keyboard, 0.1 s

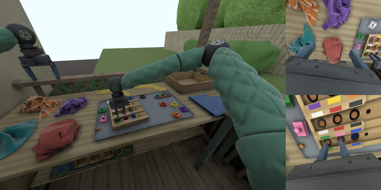R -144 436 467, 0 100 0, 92 0 38, 34. L -550 207 513, 0 100 0, 99 0 16, 110. Camera 1314, 0 53 85, 100 0 0

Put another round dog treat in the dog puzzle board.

R> d16 w17
